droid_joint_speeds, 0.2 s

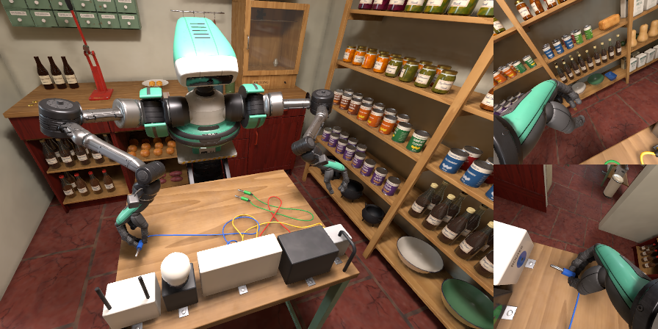R joints 128 56 -124 115 -100 91 -16, 493 -278 67, 29 19 -94, -19 -95 -25, 7, tips 15 35 124, 24 58 125, 6 57 125, -10 43 56, -22 41 51. L joints 128 74 -124 123 -132 103 -44, 482 409 108, 31 16 -94, -6 -98 -19, 23, tips 15 -27 125, 24 -66 126, 6 -66 125, -10 -40 66, -21 -39 59. Torso joints 207. Base. Camera 980 -131 658, -77 28 -58, 30 95 5

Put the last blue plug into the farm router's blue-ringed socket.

[-0.25, -0.12, 0.11, -0.80, 0.46, -0.22, -1.24, 1.00, 0.000, 0.000, 0.000, 0.000, 0.000, 0.000, 0.000, 0.000, 0.000, 0.000, 0.000, 0.000, 0.000, 0.000, 0.000, 0.00, 0.00, 0.00, 0.00, 0.00, 0.00, 0.00, 0.76, 0.000, 0.000, 0.000, 0.000, 0.000, 0.000, 0.000, 0.000, 0.000, 0.000, 0.000, 0.000, 0.000, 0.000, 0.000, 0.000, 0.000, 0.000, 0.00]
